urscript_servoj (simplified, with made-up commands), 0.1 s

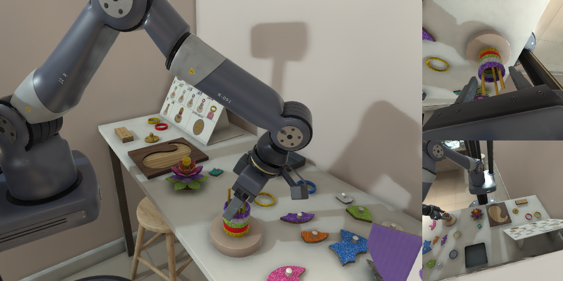R joints 43 55 66 7 83 15, 421 -297 898, -21 36 -91, -87 -50 0, 73. Torso joints 512. Base. Camera 127 -690 1286, 45 78 -44, 86 -50 0
servoj([0.7472, 0.9607, 1.1506, 0.1210, 1.4407, 0.2642])
rq_move(87)
set_torso([0.512])
set_base([0.000, 0.000, 0.0000])

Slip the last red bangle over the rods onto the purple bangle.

servoj([0.7347, 0.9046, 1.1632, 0.1253, 1.4820, 0.2801])
